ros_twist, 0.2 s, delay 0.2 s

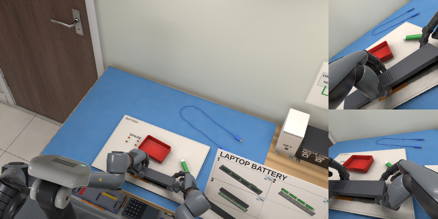R 501 -108 43, 2 71 -71, 98 -15 -13, 19, tips 16 23 123, 26 71 125, 6 45 64, -14 43 56. L 508 32 43, 0 -11 -99, -100 3 0, 34, tips 16 -22 124, 26 -72 124, 6 -72 124, -13 -41 61. Base. Camera -197 -337 1409, 59 23 -78, 38 -92 2

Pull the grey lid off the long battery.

right_twist: {linear: {x: 0.000, y: 0.000, z: 0.000}, angular: {x: 0.00, y: 0.00, z: 0.00}}
right_gripper: {position: 0.019}
right_thumb: {thumb_x: -0.022, thumb_y: -0.109, thumb_z: 0.030}
right_index: {index_x: 0.008, index_y: 0.104, index_z: 0.033}
right_middle: {middle_x: 0.000, middle_y: 0.000, middle_z: 0.000}
right_ring: {ring_x: 0.000, ring_y: 0.000, ring_z: 0.000}
left_twist: {linear: {x: 0.000, y: 0.000, z: 0.000}, angular: {x: 0.00, y: 0.00, z: 0.00}}
left_gripper: {position: 0.019}
left_thumb: {thumb_x: 0.000, thumb_y: 0.000, thumb_z: 0.000}
left_index: {index_x: 0.000, index_y: 0.000, index_z: 0.000}
left_middle: {middle_x: 0.000, middle_y: 0.000, middle_z: 0.000}
left_ring: {ring_x: 0.000, ring_y: -0.003, ring_z: -0.005}
cmd_vel: {linear: {x: 0.000, y: 0.000}, angular: {z: 0.00}}
